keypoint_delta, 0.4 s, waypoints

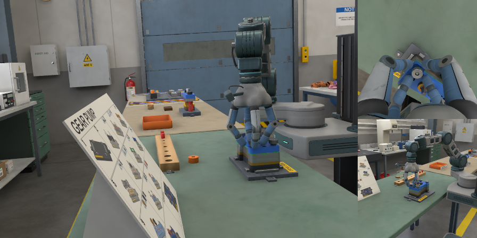R 191 225 963, 0 100 0, 1 0 100, 35, tips 0 -27 157, 27 0 157, 0 28 157, -28 0 158. Base. Camera 1177, -1 16 99, 100 6 0

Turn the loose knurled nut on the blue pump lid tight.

R501495499546501520451501483t500501499i500500500m500500500r501500500 B500500500
